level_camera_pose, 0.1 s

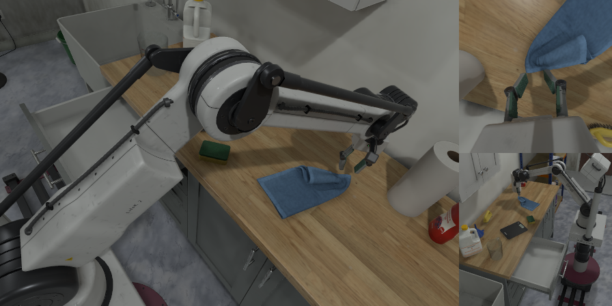R 453 646 534, 0 100 0, -98 0 21, 37. Base. Camera 1633, 9 76 65, 99 -11 0
R613662384500600500402500521037 B500500500

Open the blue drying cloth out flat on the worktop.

R612657383
